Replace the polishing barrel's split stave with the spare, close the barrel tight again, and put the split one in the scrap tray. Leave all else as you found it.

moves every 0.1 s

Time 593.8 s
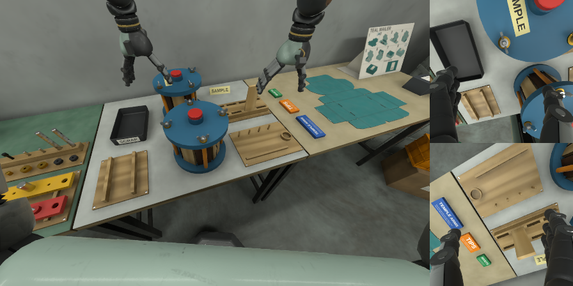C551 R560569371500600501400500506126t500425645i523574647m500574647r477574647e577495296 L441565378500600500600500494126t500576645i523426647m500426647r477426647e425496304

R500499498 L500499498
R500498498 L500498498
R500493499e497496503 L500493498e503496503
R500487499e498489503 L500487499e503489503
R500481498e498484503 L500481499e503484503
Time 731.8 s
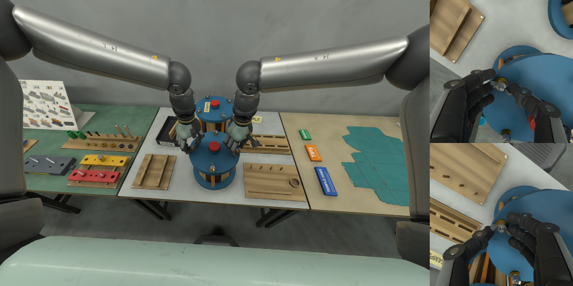C551 R524620342500600500414500448021t500480646i523517646m500519647r477517646e585522310 L476620345500600500586500551023t500522646i523482647m500481647r477482646e419511312

Rm500497499
Lt500493498m500505499
R499499499500499500500t500504498 L498499499500499500500
R499497499500486500500e497494499 L498497499500486500500t500492497
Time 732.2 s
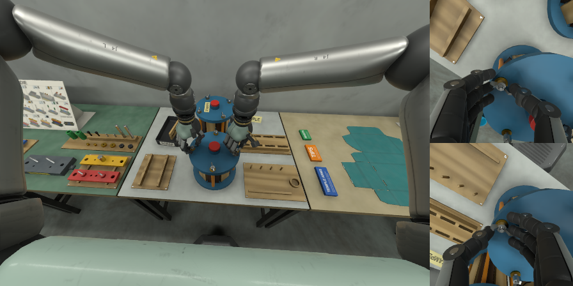C551 R524620342500600500414500448021t500480646i523517646m500519647r477517646e585522310 L476620345500600500586500551023t500522646i523482647m500481647r477482646e419511312

R499494499500473500500m500496499 L499494499500473500500m500505498
R499488499500472500500t500504499 L499488499501472500500t500492497m500505498
R500484498500480500500t500501500 L499483499501480500500
R501482498500489500500t500498501m500499500 L500482499500489500500t500499500m500502499
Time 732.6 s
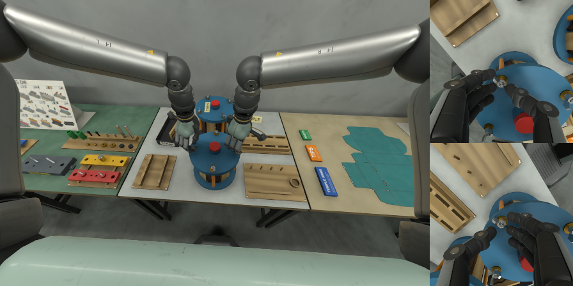C551 R524616342500600500439500421014t500484644i523517646m500515646r477517646e584517308 L476616344500600500562500579011t500515643i523482647m500486646r477482646e417511312

R500484496500498500500m500502501 L502484501500498500500t500503501m500498500
R495489488501509500500 L506489510500509500500t500505502m500497501
R488496476500521500500 L511495522500520500500m500497501
R479499464500533500500m500501500e493502503 L519499533500533500500m500498501
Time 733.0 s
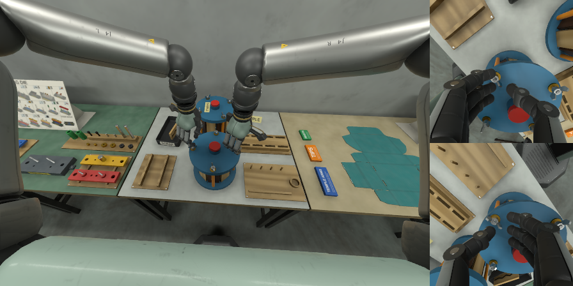C551 R522612338500600500434500425018t500482645i523517646m500517647r477517646e585516307 L478612348501600500567500574015t500517644i523482647m500484646r477482646e420509312

R470499458500542500500e484500505 L527499540500542500500
R459498464501545500500e468495506 L537498535500545500500e553507512
R452499473500545500500e458498508 L544499526501545500500
R458499484500536500500e462499506 L537500515501535500500
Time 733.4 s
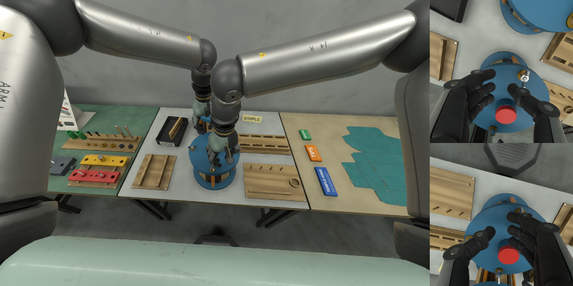C551 R504611322500600500401500484018t500481645i523517646m500517647r477517646e572514309 L493612364500600499599500515018t500519645i523482647m500483646r477482646e441511316

R470499490500525500500e471495501 L526499509501524500500e530507502
R484499495500513501500e484494498 L514499504501513499500
L505499500
hold
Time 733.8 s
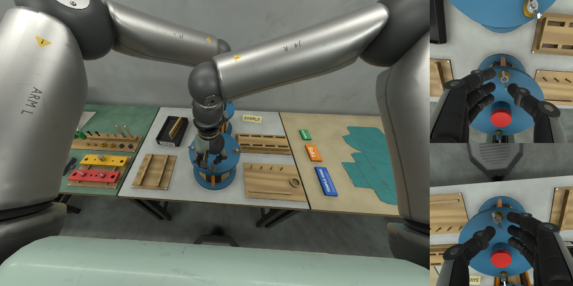C551 R496611320500600500400500507018t500481645i523517646m500517647r477517646e564512309 L501611367500600500600500492018t500519645i523482647m500483646r477482646e449512316

R501499499500500500500
R501500499500503500500 L501500498500503500500
R503504498500518500500 L503503498500520500500e504506503
R506508496501531500500 L504506498500535500500
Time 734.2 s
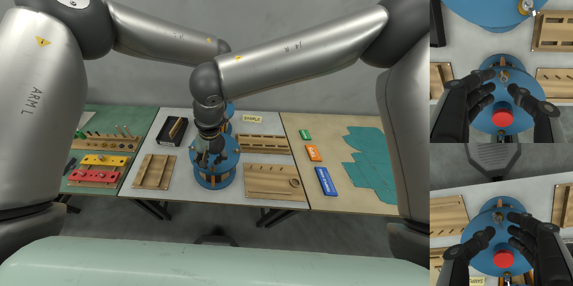C551 R497612320500600500402500518018t500481645i523517646m500517647r477517646e565513310 L501612367500600500598500480018t500519645i523482647m500483646r477482646e449512316

R505511497501524500500 L504509498500527500500
R503511498 L502511498
R501511499 L500511498
R499511499500502500500 L499511498500503500500e498514506
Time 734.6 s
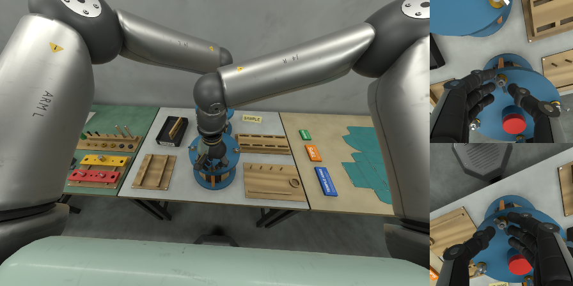C551 R498616319500600500408500539018t500481645i523517646m500517647r477517646e566518312 L502616367500600500590500457018t500519645i523482647m500483646r477482646e451514317

R499507499500516500500 L499507499500516500500e499511505
R500503499500531500500 L500503499500531500500
R501500499500539500500 L500499499501538500500
R501499498501534500500e501506502 L501498498500533500500
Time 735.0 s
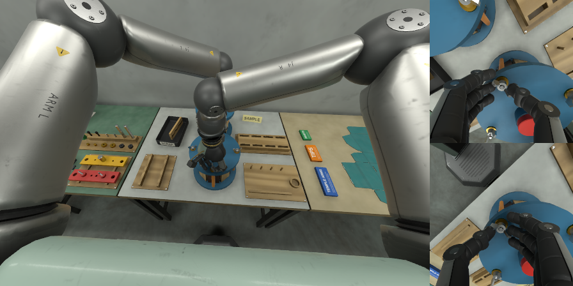C551 R498619319500600500429500570019t500481645i523517646m500517647r477517646e567522313 L502619367500600500568500427018t500519645i523482647m500483646r477482646e452515317

R500497498501499500500 L500497499500499500500
R499495499500462500500 L499495499500462500500
R499493499499444500500e497485494 L499493498500444500500
R500492499499441500500e497482492 L499492498500441500500
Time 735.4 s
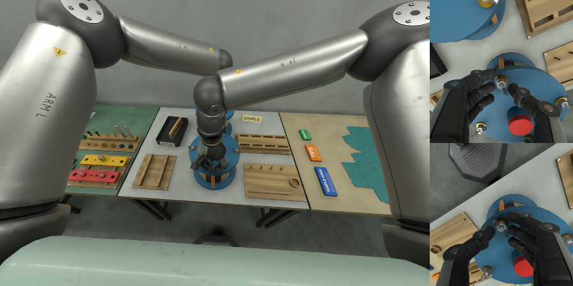C551 R498618319500600500408500540019t500481645i523517646m500518647r477517646e566518312 L502617367500600500590500456019t500519645i523482647m500482647r477482646e450517318

R500492498500441500500e497483493 L499492498500442500500
R500492498500440500500e497484493 L500493498500441500500
R500494499500442500500e496486493 L500494499500442501500e499509504
R501496498499443500500e496487493 L500496498500442501500e501510503
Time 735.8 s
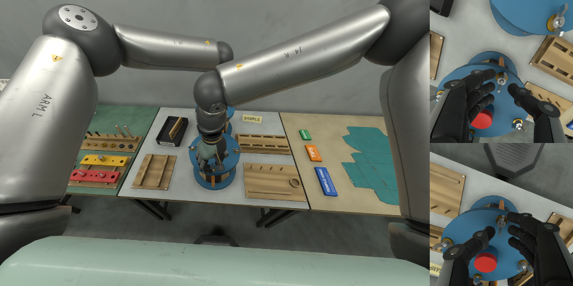C551 R498615319500600500411500455019t500481645i523517646m500518647r477517646e565511309 L502615367500600500591500541019t500519645i523482647m500482647r477482646e447521320

R501497498499444500500e495488494 L501497498500444500500e500511504
R501499499500444500500 L500499498500444500500e501508503
R500499499500444500500 L500499499500444500500e503503501
R500499499500444500500 L501499499500444501500e504500499
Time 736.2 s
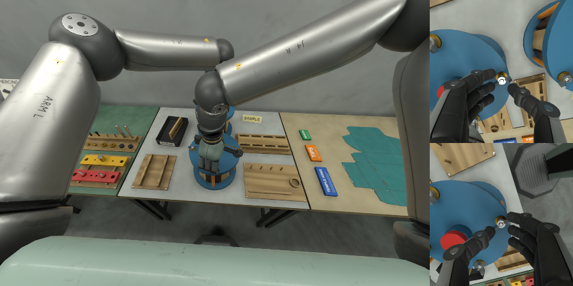C551 R498614319500600500464500407019t500481645i523517646m500518647r477517646e563505305 L502614366500600500540500592019t500519645i523482647m500482647r477482646e446523321

R501500499500443500500 L501500498500444501500e504504501
R501502498499444500500 L500501498500444500500e503503501
R501505499499442500500 L500505499500442500500
R500509500500442500500 L500509500500442500500
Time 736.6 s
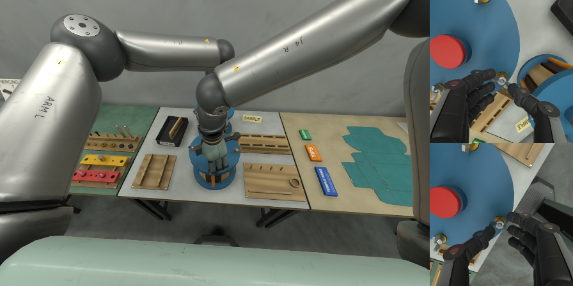C551 R499615319500600500546500411019t500481645i523517646m500518647r477517646e560501303 L502614366500600500458500591019t500519645i523482647m500482647r477482646e446525321

R500510500500472500500e492500501 L500511499500472500500
R500509499500518500500e498508506 L500509499500518500500
R500505498501549500500 L500504498500549500500
R501502498501559500500 L501501498500559500500
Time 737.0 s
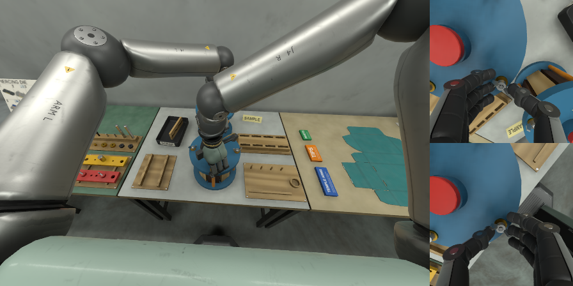C551 R499619319500600500548500412020t500481645i523517646m500518647r477517646e559503304 L503619366500600500456500590019t500519645i523482647m500482647r477482646e447527322

R501499498501560500500 L501499498501559500500
R500499499500559500500e506513508 L500499498500559499500
R500500499500559500500 L500499498500559499500
R500500499501560500500 L500499499500560500500
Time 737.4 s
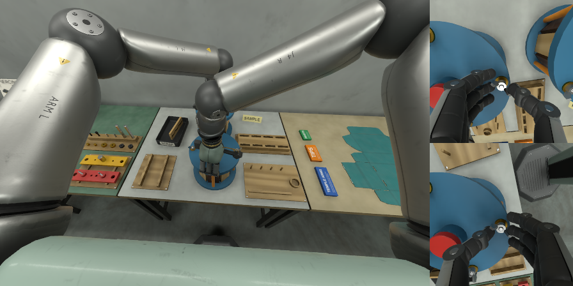C551 R498619319500600500462500407020t500480645i523517646m500518647r477517646e562509308 L502619366500600500541500591020t500520645i523482647m500482647r477482646e448521320

R500499498501560500500e505514507 L500499499500560500500t500499500
R501499498501560500500 L500499499500560500500
R501500499500560500500 L500499499501560499500
R500500499500560500500e504513505 L500499499501560499500e512486492
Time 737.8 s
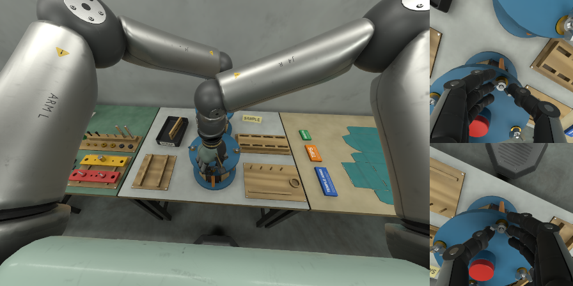C551 R498619319500600500408500460020t500480645i523517646m500518647r477517646e565516311 L502619367500600500593500536020t500520645i523482647m500482647r477482646e451515317

R499499499501560500500t500501499 L500499499500560500500t500499500
R499499499501558500500 L500499499500558500500e512493494
R500499499501557500500 L500499499500557500500e506498498
R500499499500557500500t500502500 L500499499500557499500
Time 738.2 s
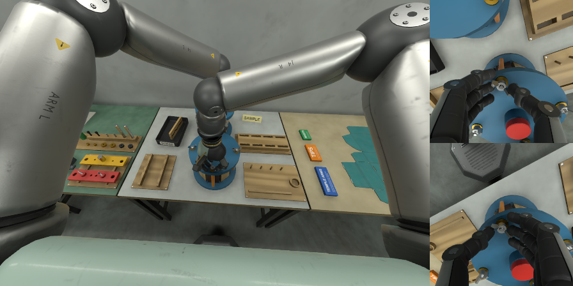C551 R498619319500600500415500553020t500480645i523517646m500518647r477517646e566520313 L502619367500600500582500443020t500520645i523482647m500482647r477482646e455510314

R499498499500536500500e499495498 L500499499500535499500e501502501
R500497499500490500500e495481493 L501497499501489500500e487519512
R500495499500454500500 L499494498500455500500t500498499e481526516
R499493499500442500500 L497492499500442500500t500499499m500502499e486522512
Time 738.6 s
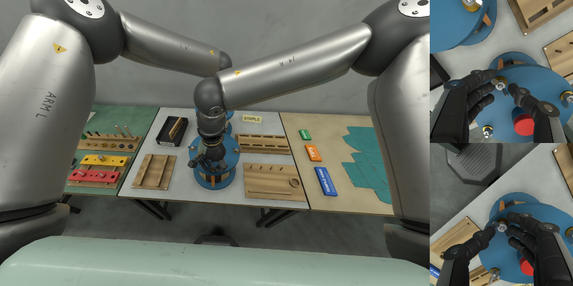C551 R498618319500600500414500552019t500482645i523517646m500518647r477517646e565516311 L502618367500600500583500444019t500519645i523482647m500482647r477482646e451515317

R500492499500441500500t500499500e499490495 L499492499500440501500t500500499m500501500e493516507
R501491498499440500500t500499500e499490495 L500492498500439501500t500501500e496514506
R501493498499441500500e497488494 L501493498500441500500e497510505
R500495498500441500500e496486493 L500494498500442500500e498509504
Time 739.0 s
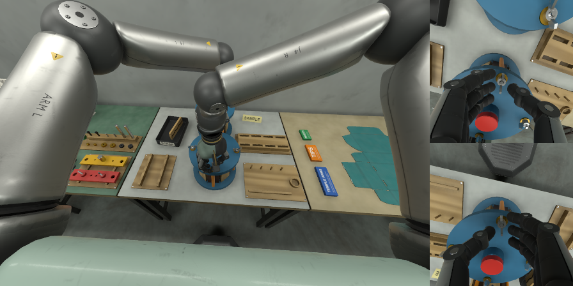C551 R498615319500600500405500468019t500481645i523517646m500518647r477517646e564510308 L502615367500600500596500528018t500519644i523482647m500483647r477482646e447520320

R500497498500442500500e495487493 L500496498500443500500e499511504
R500498498499443500500 L500498498500443500500e501513505
R501498499499444500500 L500499499500443500500e502508503
R501499500500443500500 L501500498500442500500e504502501
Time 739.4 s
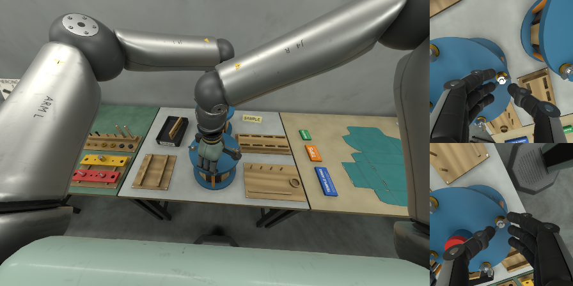C551 R498614319500600500462500408019t500481645i523517646m500518647r477517646e562504305 L502614366500600500542500591018t500519645i523482647m500483647r477482646e446524321

R501500499500443500500 L501500498500443500500e504500500
R501501498500443500500 L500501498500444500500e504505502
R500502499499443500500 L500502499500443500500e504503501
R500506500499443500500 L500506499500443500500
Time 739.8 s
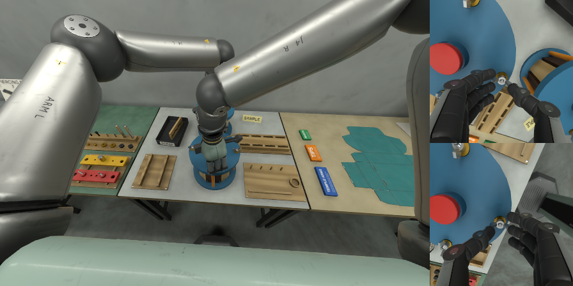C551 R499615319500600500534500406019t500481645i523517646m500518647r477517646e559500302 L502614366500600500470500595018t500519645i523482647m500483647r477482646e446524321

R501510500500449500500 L500509499500449500500e503509503
R501510499500486500500 L500510499500486500500e504501500
R500507498500528500500 L500507499500528500500
R501504498501532500500 L500503498500532500500
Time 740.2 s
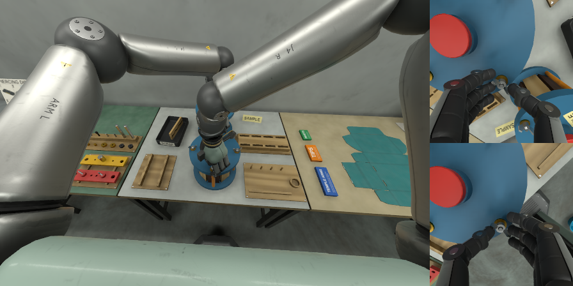C551 R499618319500600500569500428020t500480645i523517646m500518647r477517646e558501303 L503618367500600500434500576018t500519645i523482647m500483647r477482646e447524321

R501501499501515500500 L501501498500515500500
hold
Rt500501500
R501500499500503500500 L501499499500503500500m500500499
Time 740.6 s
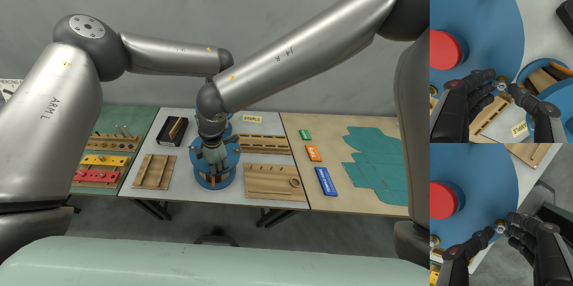C551 R498619319500600500551500414020t500480645i523517646m500518647r477517646e558502304 L503619366500600500452500588019t500520645i523482647m500483647r477482646e447524321

R501500499500522500500e502504503 L501499499500522500500
R501499499500545500500 L500499499500545500500t500499501m500499500
R501499499501557500500t500501500 L500499498500557500500
R501500499501559500500e507514508 L501500498500559500500
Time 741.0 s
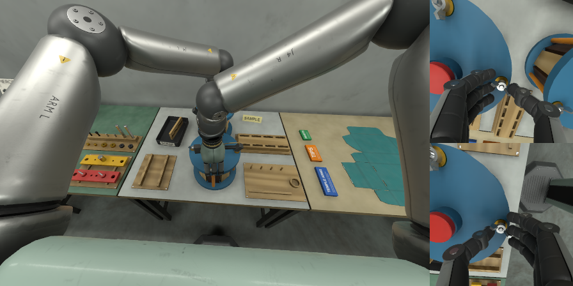C551 R499619319500600500499500400020t500480645i523517646m500518647r477517646e560506306 L503619366500600500506500600020t500520645i523482647m500482646r477482646e449520320

R500500498501559500500 L501500499500559499500
R500499498500559500500 L500499499500559499500m500501500e511485492
R500499498500560500500t500501499 L500499498501560500500t500499499
R500499498501559500500e505513507 L500499498501559500500
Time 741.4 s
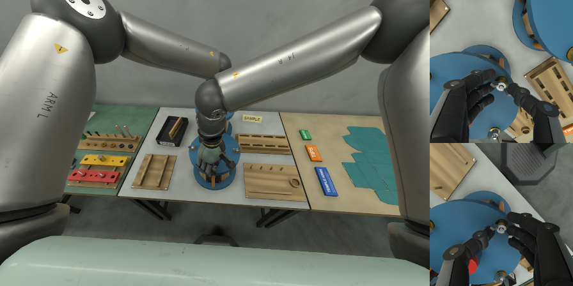C551 R498619319500600500429500429020t500480645i523517646m500518647r477517646e563512309 L502619366500600500574500568020t500520646i523482647m500482647r477482646e453513316

R500499499501559500500t500502499 L500499499500559500500e509493495
R500499499501559500500 L500499499500558500500e506498498
R499499499501558500500 L500499499500557500500e503501500
R499499499501556500500 L500499499500557499500e502501500
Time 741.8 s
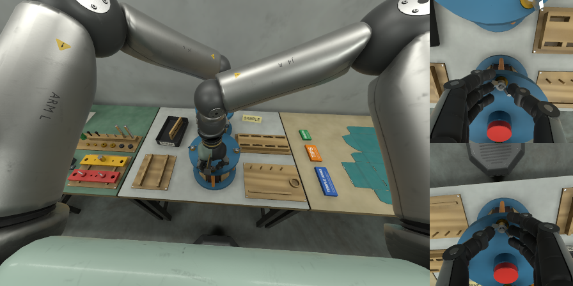C551 R498619319500600500400500508020t500481645i523517646m500518647r477517646e565517311 L502619366500600500599500488020t500519645i523482647m500482647r477482646e455511314

R500500499500557500500 L500499500500558499500e501503501
R500499499500557500500 L500499500500557500500
R500498500501528500500 L500498500500527500500e498506503
R500496499500480500500t500501500e499493497 L500496499501480500500m500502499e483522514
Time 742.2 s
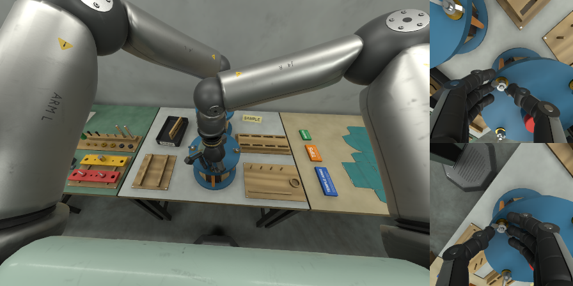C551 R498619319500600500435500576020t500481645i523517646m500518647r477517646e566521313 L502619367500600500562500421020t500519645i523482647m500482647r477482646e455510314

R499494499500450500500m500499500e497484494 L499494498500450500500e480527516
R498493499500442500500e496482493 L497492498500441500500
R500492498500441500500t500499500e497484493 L499492498500441500500m500500501
R501492497499440500500e497485493 L500492497500440500500
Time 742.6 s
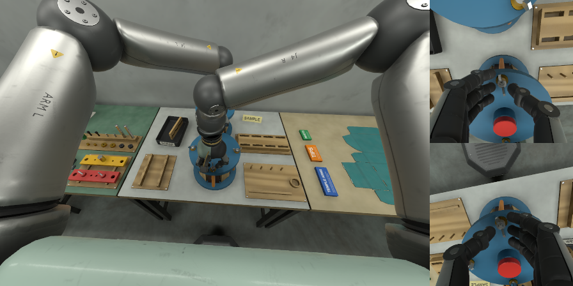C551 R498617319500600500402500518018t500482645i523517646m500517647r477517646e565514310 L502617367500600500598500478018t500519645i523482647m500483646r477482646e448518319

R501493498499441500500e497486493 L501493498500441501500e499510504
R500495499499443500500e496486493 L501495499500444501500e502509503
R501497499500443500500e495487493 L500497498499444500500e500512504
R501498498500442500500 L499498498500442500500e500508503
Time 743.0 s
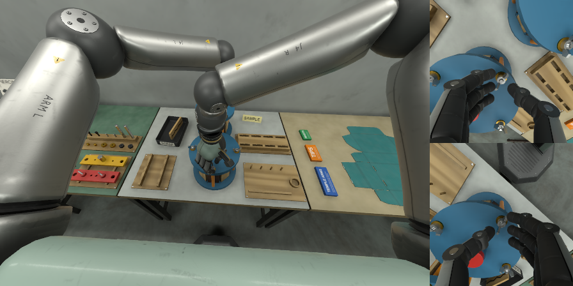C551 R498614319500600500430500428019t500481645i523517646m500517647r477517646e563507307 L502614366500600500573500568018t500519645i523482647m500483647r477482646e446522321

R500499498500443500500 L500499499500443500500e502505502
R500499499499444500500 L501499498500444500500e504502501
R501500499499443500500 L500500498500442500500e503505502
R501501499500444500500 L500501499500444501500e503505501
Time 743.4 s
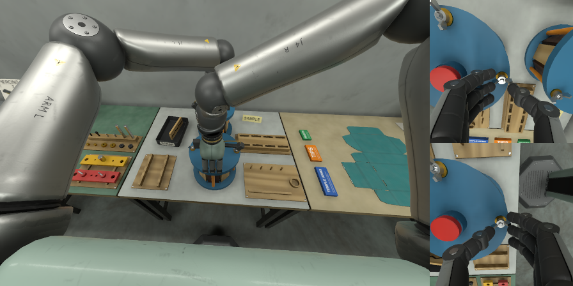C551 R498615319500600500507500400019t500481645i523517646m500517647r477517646e561502304 L503614366500600500497500600018t500519645i523482647m500483647r477482646e446524321

R501503499500442500500 L500503499500443500500
R501507500500442500500 L501508499500442500500
R500511499499455500500e490498498 L500511499500455500500
R499510499500498500500e496505504 L500510499500498500500
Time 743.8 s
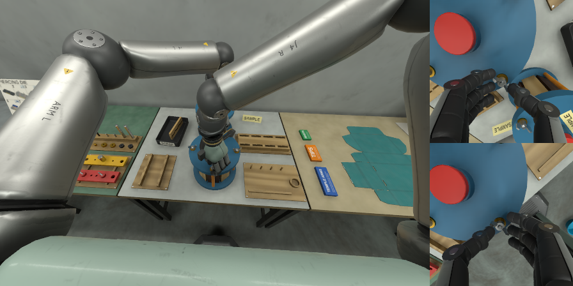C551 R499618319500600500576500435019t500481645i523517646m500517647r477517646e557499302 L503617367500600500427500569018t500519645i523482647m500483647r477482646e445529323

R500506499501540500500e504513510 L500506498500540500500
R501502498501557500500e508516511 L500502498500557500500
R501501498501560500500 L501500498500560500500t500501500m500500499
R501500499501560500500e508515509 L501499499500559500500
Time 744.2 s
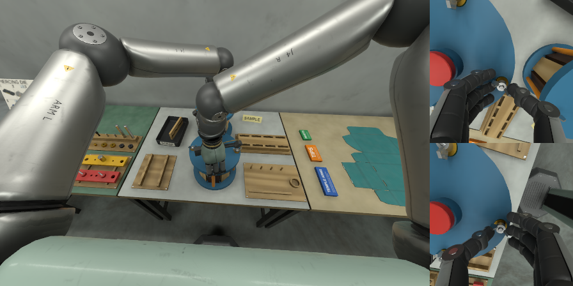C551 R498619319500600500525500403020t500480645i523517646m500517647r477517646e560505306 L503619366500600500479500598019t500519645i523482647m500483647r477482646e447526322

R500500499500560500500t500501500 L500499499500560500500
R500499499500559500500e507514508 L500499498500559499500
R500499499501560500500 L500499499500560499500t500499500
R500500498501559500500t500502500e505513507 L500499499501559500500
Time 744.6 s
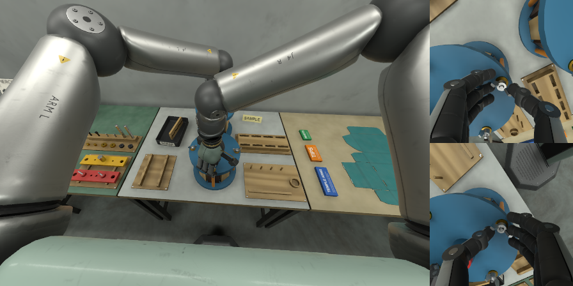C551 R498619319500600500432500426020t500480645i523517646m500517647r477517646e562511309 L502619366500600500571500571020t500520645i523482647m500482646r477482646e449520319

R500500498501559500500 L500499499501560500500
R500499499501560500500 L500499499500561500500
R500499499501559500500e505515506 L500499499500558500500t500499500
R500500499501559500500t500501500 L500499499500558499500
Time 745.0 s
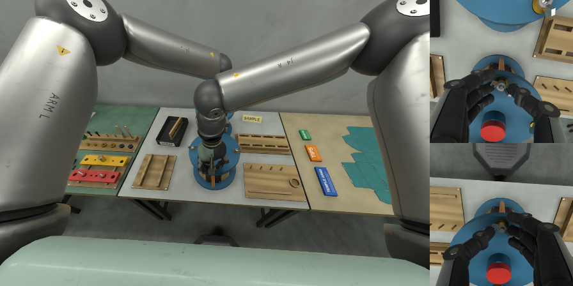C551 R498620319500600500400500505019t500481645i523517646m500518647r477517646e565517311 L502619367500600500600500491020t500520645i523482647m500482646r477482646e453514316

R500500499501558500500e504513505 L500499499500558499500m500501500
R500499499500557501500 L500499499500557500500t500499500e510494495
R500499500500548501500m500500499 L500499499500548500500
R500498500500509500500e500500500 L501497500500508500500e492511507
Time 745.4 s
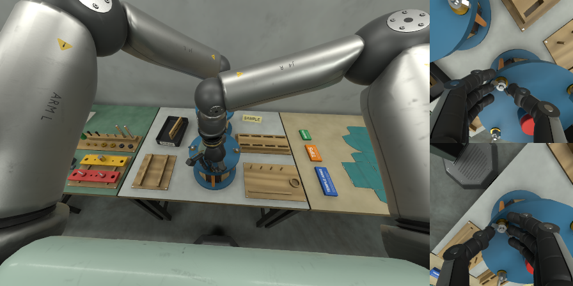C551 R498619319500600500429500571019t500481645i523517646m500518647r477517646e567522313 L502619367500600500567500426020t500520645i523482647m500482647r477482646e456510314

R500496499500466499500 L500495499501465500500e480526516
R499493498500444500500 L498493499500444500500m500502500e481525514
R498492498500440500500t500499500 L497492498500440500500
R500491498500439500500e497483493 L499491498500439500500m500501500
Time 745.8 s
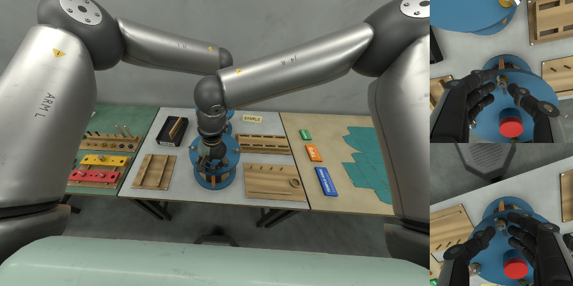C551 R498618319500600500405500530019t500481645i523517646m500518646r477517646e566516311 L502617367500600500594500465018t500519645i523482647m500483647r477482646e449518318

R501492498499441500500m500500501e496483492 L501493497500441500500m500499500
R501494498499441500500e497484492 L501494498500441501500m500499500e499510504
R500496499499442500500e496487493 L500496498499442501500e501510504
R500497499500443500500e496488494 L500497499500443500500e500511504
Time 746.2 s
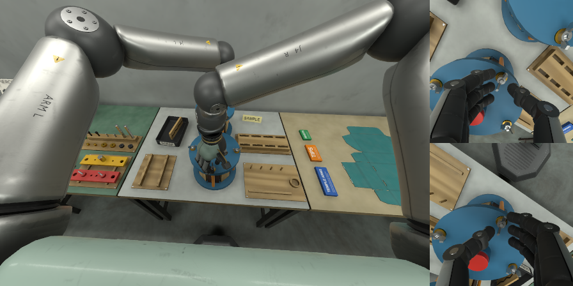C551 R498615319500600500422500438020t500481645i523517646m500518647r477517646e564509308 L502614366500600500581500559019t500519645i523482647m500482647r477482646e447522320

R500498499500443500500 L500499499500443500500e500506502
R501500498500443500500 L500499498500443500500e503503501
R501500498499443500500 L501499498500443501500e502503500
R501500499499444500500 L501500498500444500500e503503501
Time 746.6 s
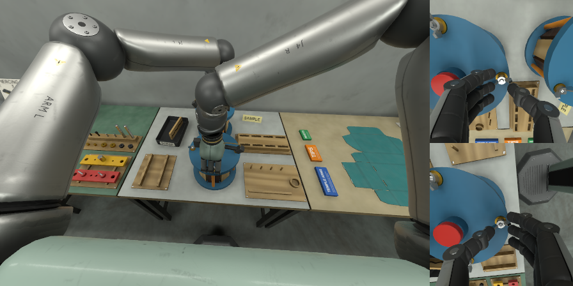C551 R499615319500600500495500400020t500480645i523517646m500518647r477517646e562504305 L503614366500600500510500600019t500519645i523482647m500482647r477482646e446523321

R500501500500444500500 L500502499500444500500e502503501
R500502499500457500500 L499502499500458500500
R500500499500481500500 L500500499500480500500
R500499499500495500500
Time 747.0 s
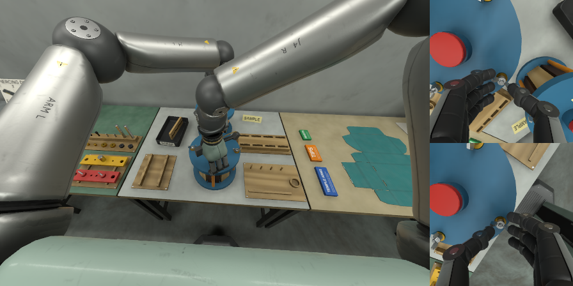C551 R499615319500600500551500414020t500480645i523517646m500518647r477517646e559501303 L502615367500600500452500588019t500519645i523482647m500482647r477482646e446525321

hold
R501500498
hold
R500501499500495500500 L500500498500495500500
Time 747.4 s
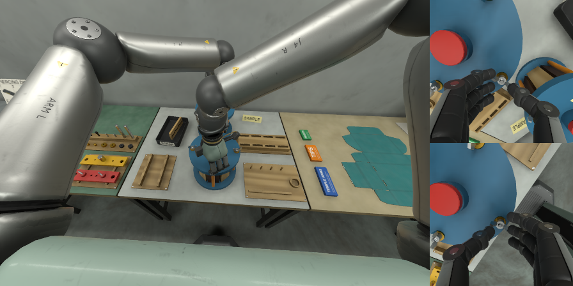C551 R499615319500600500552500414020t500480645i523517646m500518647r477517646e559501303 L503615366500600500452500588019t500519645i523482647m500482647r477482646e446525321

R500505499500475500500 L500505499500475500500e503506502
R500509499499462500500 L500509499500463500500e503504501
R500509499500492500500 L500510499500492500500
R500506499501535500500e503511508 L499507499500534500500
